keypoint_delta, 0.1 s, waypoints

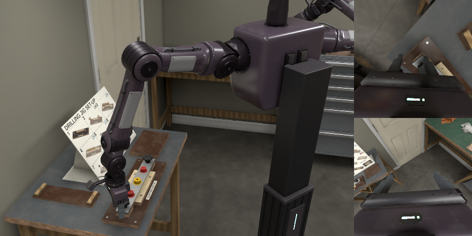R 525 451 1732, -58 66 48, 68 7 73, 110. L -215 892 978, 0 100 0, -45 0 89, 56. Base. Camera 968, 0 47 88, 100 1 0

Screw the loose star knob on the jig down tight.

R500501501500499500500499500 L509500544484499489515500511 B500500500
